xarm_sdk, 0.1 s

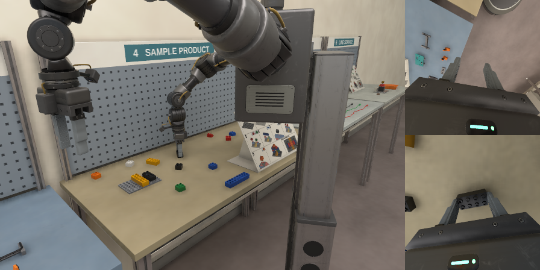R 494 -413 21, 0 0 -100, 43 -90 0, 63. L 440 420 380, 0 0 -100, -93 36 0, 54. Base. Camera 53 870 575, 22 -92 -32, -97 -23 -3
right.set_servo_cartesian([494.2, -412.6, 20.9, -179.9, 0.1, 25.7])
right.set_gripper_position(485)
left.set_servo_cartesian([439.6, 419.8, 380.4, -179.8, 0.0, -111.2])
left.set_gripper_position(414)
base.move(0.0, 0.0, 0.0)

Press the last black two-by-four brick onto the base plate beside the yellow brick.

right.set_servo_cartesian([495.1, -413.2, 20.8, -179.9, 0.1, 25.7])
right.set_gripper_position(407)
left.set_servo_cartesian([440.1, 419.9, 380.1, -179.8, 0.0, -111.2])
